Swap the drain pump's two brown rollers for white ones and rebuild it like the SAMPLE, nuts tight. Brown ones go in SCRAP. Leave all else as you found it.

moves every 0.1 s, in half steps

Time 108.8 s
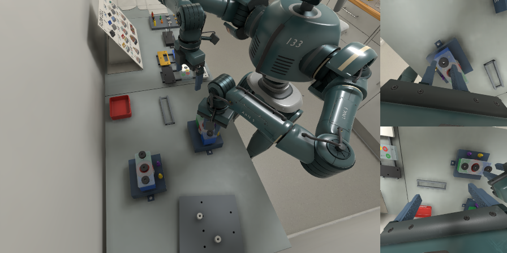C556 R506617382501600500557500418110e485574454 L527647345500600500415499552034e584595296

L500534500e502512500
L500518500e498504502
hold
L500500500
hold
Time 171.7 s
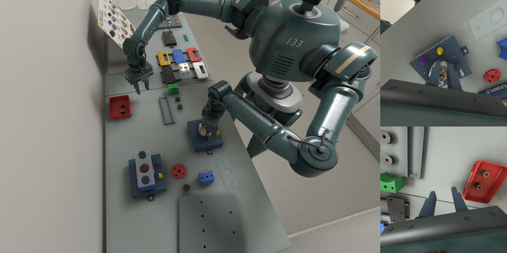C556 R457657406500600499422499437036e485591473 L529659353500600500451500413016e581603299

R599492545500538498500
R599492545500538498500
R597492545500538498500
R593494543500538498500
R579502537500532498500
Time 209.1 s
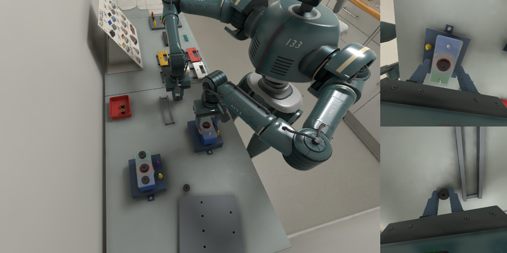C556 R495672407500600499403500475025e487594479 L524650356500600500403500475062e576598302

R508436486 L496450490
R521430467500502498500 L489454470
R538438443 L480476441
R550446428 L473494417
R555448422 L469506405
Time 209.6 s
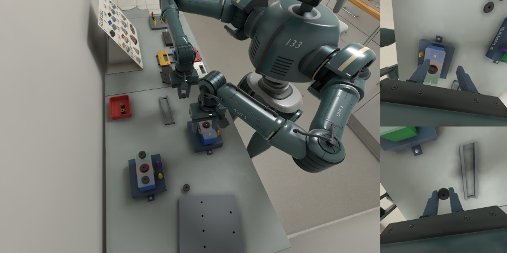C556 R503655395501600500403501475025e484588469 L519643342499600500403500475062e579594299

R555448420 L467512401e521498485
R555448420e501466404 L465522403
R555452420500498500500e507468404 L467530405
R555456420e513474404 L469542409
R550474428e515488416 L469550411
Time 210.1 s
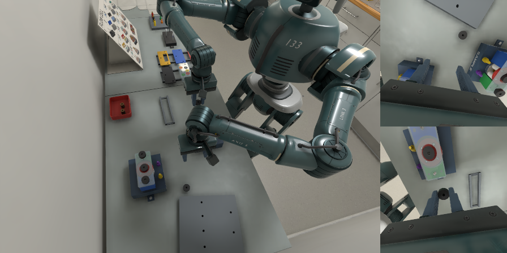C556 R518643374501600500403501474025e485581444 L511651317500600500403500475062e583596296

R540494443e514496434 L469552413498500500500
R525514465e509506458 L473556419
R511528482 L476560431
R502528494 L482558451
L489546476
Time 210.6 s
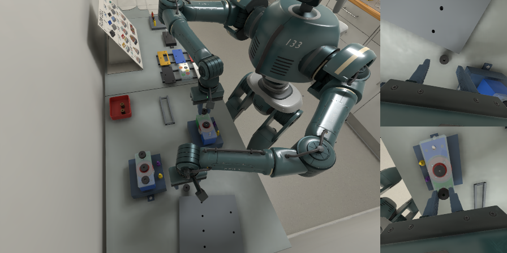C556 R523647367501600500403501474025e487582434 L505665300500600500403500475062e580603299

R500504502 L496530494
hold
hold
hold
R498504500498502502500
R498510500
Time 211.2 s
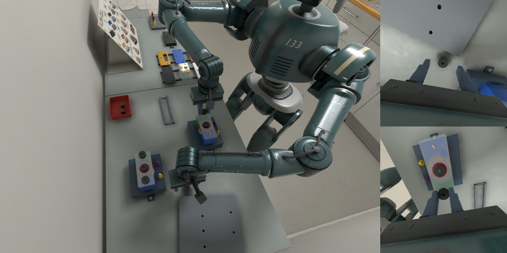C556 R523647367501600499403501475025e487582434 L505668299500600500403499475062e579604300

R500518500
R500520500
R500514500
R500506500
hold
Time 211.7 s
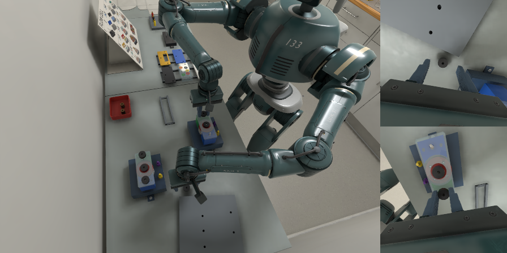C556 R523651367500600499403500475025e487584434 L505668299499600500403499475062e579604300

hold
R500502500500500500510
hold
hold
hold
R504498512500494500500
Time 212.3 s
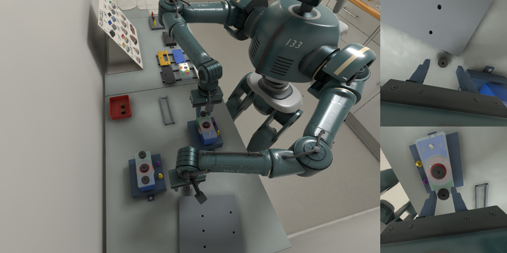C556 R523651367500600499403500475035e487584434 L505668299500600500403499475062e579604300

R507498532500486500500
R517498543500480500500
R533498537502476500500
R546498513500474500500
R538500485500474500500
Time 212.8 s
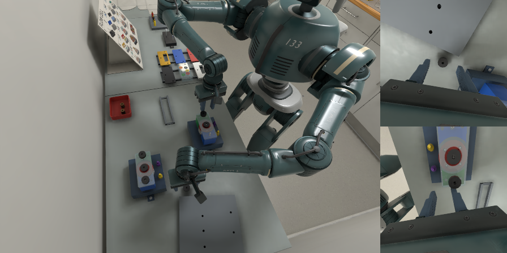C556 R528651375500600499409499459035e486584437 L505668300499600500403499475062e579604300

R529500465500474498500
R515500454500474500500
R497500458500476500500
R471500465498476500500
R454500485498476500500
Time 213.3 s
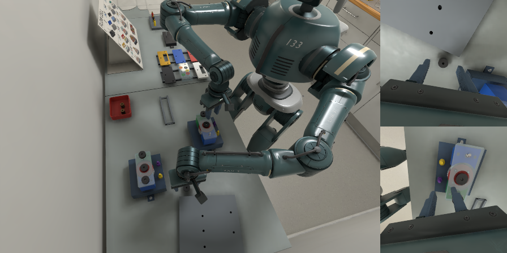C556 R531651366501600500420500440034e489585429 L505668299499600500403499475062e579604300

R452500512500476502500
R455500537502476502500
R466500551502476502500
R488500548500476500500
R517500547502476500500
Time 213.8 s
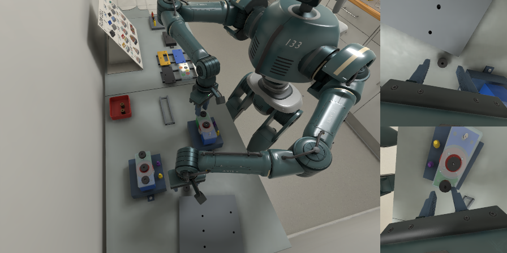C556 R520651372500600498435499424035e485585440 L504668299500600500403500475062e579604300

R537500531502476498500e500492506
R544500503502476500500
R543500479500474498500
R533500465500474500500
R513500462500474500500
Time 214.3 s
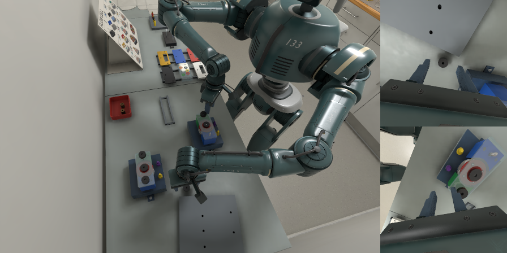C556 R530651374500600500454500411034e487584435 L505668300499600499403499475062e579604300

R487500456498476500500
R465500467498476500500
R450500490498476500500
R444500514500478502500
R451500530500478502500
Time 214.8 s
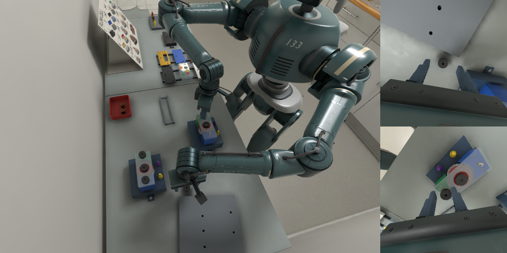C556 R522651368501600499474499403035e486585435 L505668299500600500403499475062e579604300

R471500537502476502500
R494500550504474500500
R523500543502474498500
R539500521500476500500
R552500500500474500500
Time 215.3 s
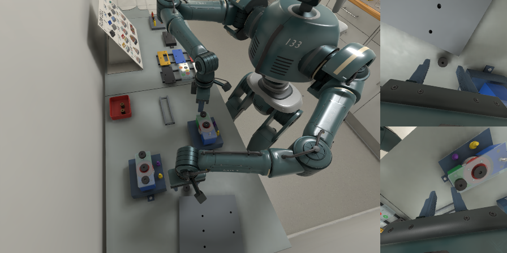C556 R521651377500600499495499400035e485586443 L504668300500600500403499475062e579604300

R553500484502474500500
R537500467500476498500
R508500446500476500500
R482500451500480500500
R465500473
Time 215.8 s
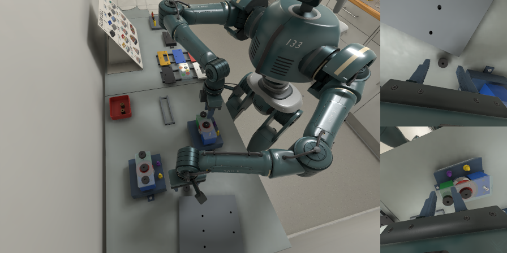C556 R527651368500600500517500401035e487586432 L505668299500600500403499475062e579604300

R466500491500474500500
R482500499500434500500e498496508
R496500500500426500500
R500500500500458500500
R500500500
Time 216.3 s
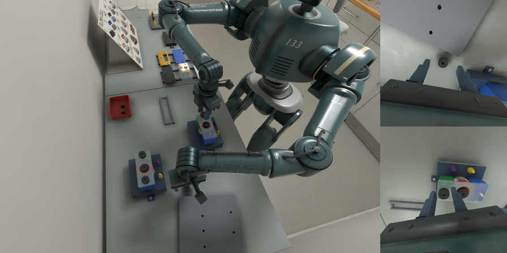C556 R523651367500600499555499416035e487586434 L505668299499600500403499475062e579604300

hold
hold
R500500500500500500466 L500500500500500500472
hold
hold
hold
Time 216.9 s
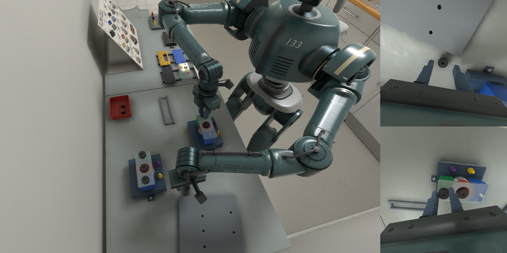C556 R523651367501600499555499416025e487586434 L505668299500600500403499475041e579604300

hold
hold
R500500500500522500500 L500506502
R500500500500562500500 L502518502502500498500
R500500500500592500500 L502528502
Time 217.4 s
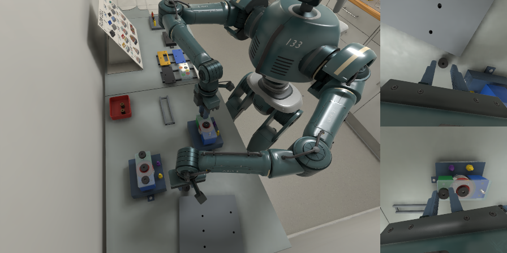C556 R523651367500600499537499407024e487586434 L505670300500600500403500475034e579605300

R500500500500600500500 L502530500
R500500500500602500500 L500522500
R500500500498602500500e502492498 L500510500
R500500500498602500500
R500500500498602500500
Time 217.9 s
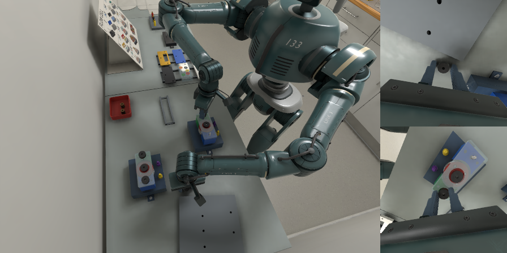C556 R523651367500600500449500414024e487585433 L505674300500600501403500475034e579608301

R500498500498602500500
R500498500498602500500e500488504
R500498500498602500500
R500498500500602500500
R500498500500602500500
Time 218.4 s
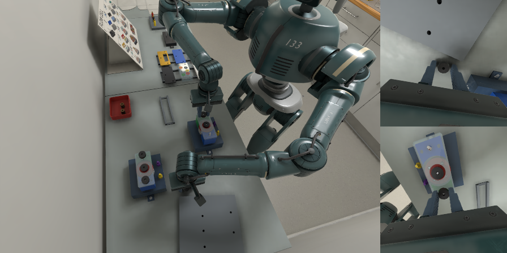C556 R523651367501600500401500489024e487583433 L505674300500600500403500475034e579608301

R500498500498602500500
R502498500498602500500
R502498500500602500500
R502498500500604498500e502490498
R502498500500604498500
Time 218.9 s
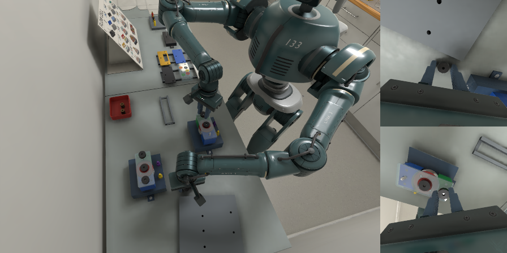C556 R523651367500600499431500572024e488582433 L505674300500600500403500475034e579608301

R502498500498606498500
R502498500498606500500
R500498500500608500500
R500498500500606498500e502488500
R500498500500584498500
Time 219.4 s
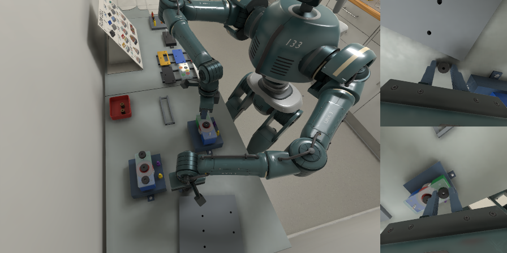C556 R523651367501600499515501599024e488580433 L505674300500600500403500475034e579608301

R500498500500546500500
R500498500500518500500
hold
hold
hold
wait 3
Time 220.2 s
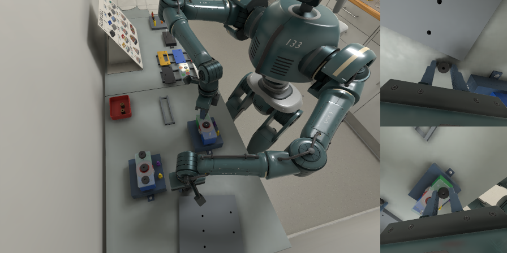C556 R523651367501600499534500594025e488580433 L505674300500600500403500475034e579608301

R500496500500546500500
R500496500500582500500
R500498502500564500500
R500498502500528500500
R500498502500510500500
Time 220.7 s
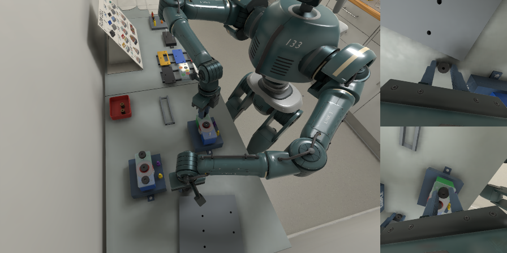C556 R523651367501600499566500576024e488579433 L505674300500600501403500475034e579608301

hold
R500498502500504500510 L500500502500500500466
R500498502500504500508
hold
hold
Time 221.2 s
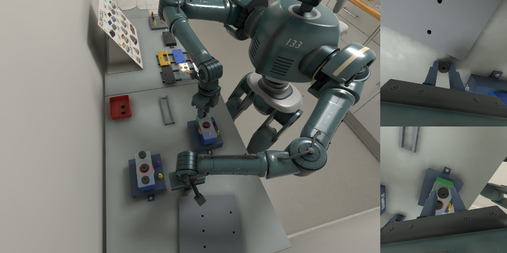C556 R523650367501600499567500574032e488579433 L505674300500600500403500475024e579608301

R500498498 L500498500
R500482500 L500484498
R500464502 L500466500
R493450518500492500500 L506444510500500502500
R485448538500482500500 L511430524
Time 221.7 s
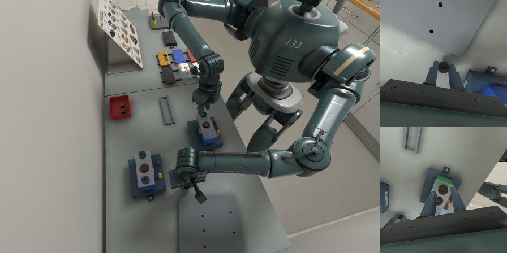C556 R522644368501600499566500575032e488576435 L505668301500600500403500475024e580605299

R470460567500466500500 L524428549e523464479
R459476591500454500500 L534436571e523466481
R453484605500446500500 L541442583
R451486604500446500500 L543444585500498498500
R451486604502446500500e510510624 L543446587
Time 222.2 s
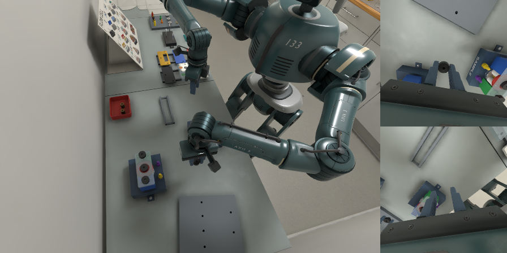C556 R512637391501600499531501595032e485576463 L514651318499600500403499475024e585597295

R453486603502446500500 L541448589
R457492595502450500500 L543456591
R463500581500458500500 L543468591
R476516551500472500500 L538492577e490492506
R487528526502486502500 L528512559
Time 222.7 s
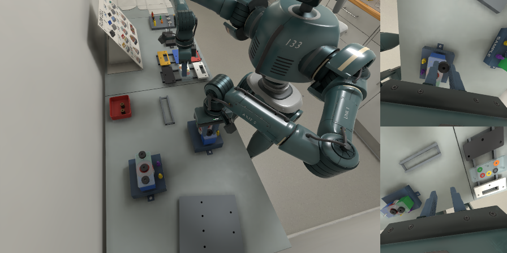C556 R501636413501600498492502600032e491581489 L525641341500600499403500475024e584593296

R496522508 L517528533502500500500
L506532514
R500500500500500500500 L502522502
R500500498 L500510500
hold
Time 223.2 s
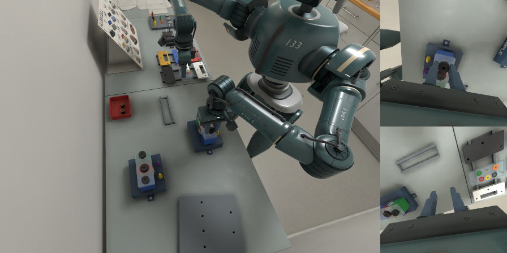C556 R501639414500600499490501599032e492582490 L527647345500600500403500475024e584596296

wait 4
R500502500
hold
hold
hold
L498504500
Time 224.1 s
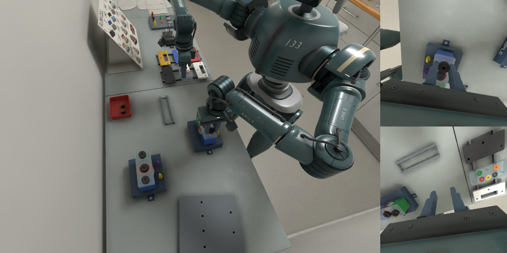C556 R501639414500600499490501599032e491582489 L527647345500600500403500475024e584596296

L498510500
L500516500
L500520500
L500514500
L500504500500502500500
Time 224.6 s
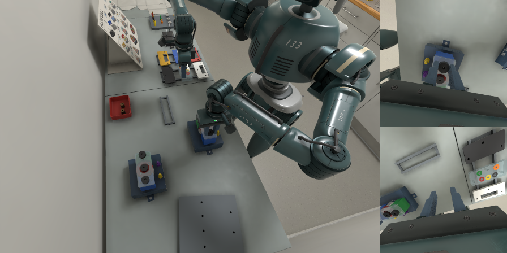C556 R501639414500600499490501599032e491582489 L527650345500600500403500475024e583598296

hold
L500502500500500500500
L500502500500500500510
hold
hold
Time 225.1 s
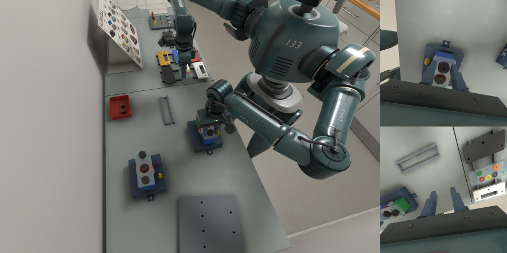C556 R501639414500600499490501599032e491582489 L527650345500600500403500475034e583598296

hold
L500500504500498500500
L503498522500490500500
L511498540500480500500
L525498539500476500500
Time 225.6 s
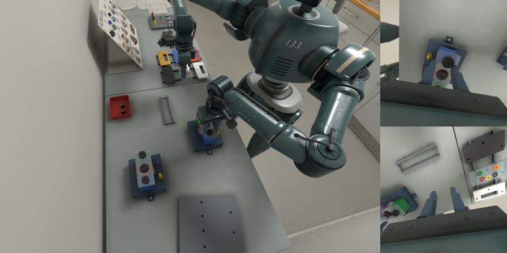C556 R500639414500600499490501599032e491582489 L527650350499600500406500466035e582598297

L541500527500476498500
L542500499500476500500
L533500477500476500500
L521500459500474498500
L510498452500474500500
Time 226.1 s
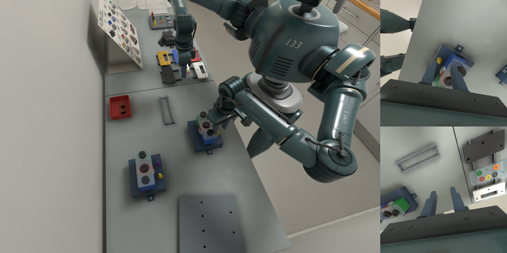C556 R501639414500600499490501599032e492582489 L536650348500600501415501447034e587599294

L485500460498474500500
L461500469498474502500e490490506
L450500496498474502500
L449498524500476502500
L460498547502478502500
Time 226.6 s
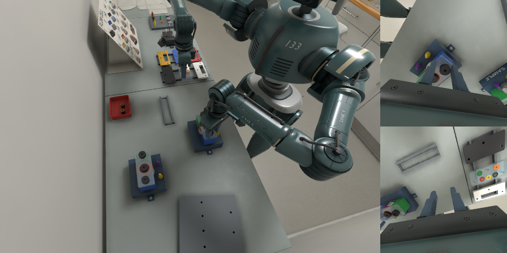C556 R500639414500600499490501599032e492583489 L527650346500600500429500429035e584598296

L476498547500478502500
L501500546502476500500
L525500543502476498500
L541500519500476500500
L542500491500476500500
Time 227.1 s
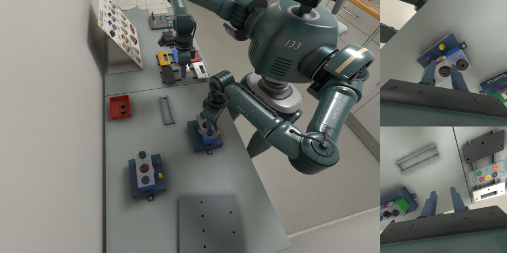C556 R501639414500600499490501599032e492583490 L530650355500600500446500416034e579599299

L535498471500474500500
L523498465500474498500
L499498458500474500500
L475500455498474500500
L455500475498476502500
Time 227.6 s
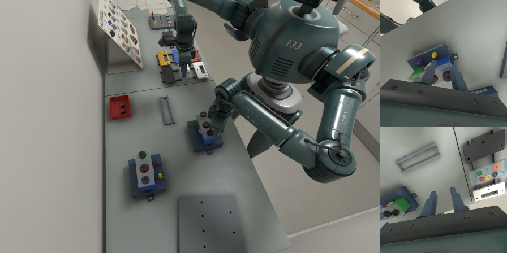C556 R501639414500600499490501599032e492583489 L532650346501600500467501406034e586599294

L442500500498476502500
L445498524500478502500
L459498533500478502500
L483498543502478502500e469494523
L506498552502476500500
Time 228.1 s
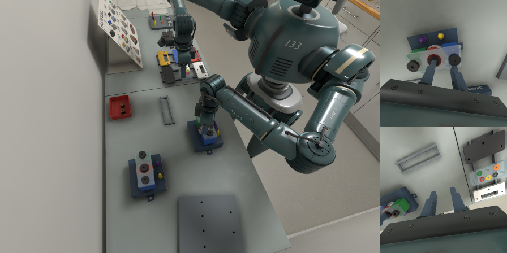C556 R500639414500600499490501599032e491582489 L522650352500600500487500401035e578599300

L531498535500476500500
L544498511500476500500
L550500490500474500500
L545500477500476498500
L521502455500476498500
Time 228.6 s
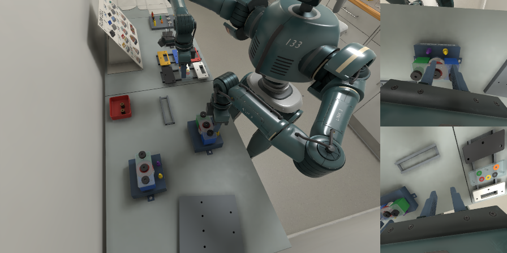C556 R501639414500600499490501599032e491582490 L533650352500600500509500400034e582599297

L494502446500476500500
L471500461500484500500
L463500483500488500500
L474500497500456500500
L490500500500416500500e496498502
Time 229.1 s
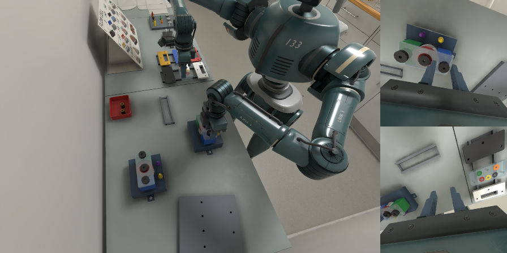C556 R501639414500600499490501599032e491582489 L527650345500600500539500408034e584600296

L500498500500394500500
L500498500498398500500
L500500500498434500500
hold
hold
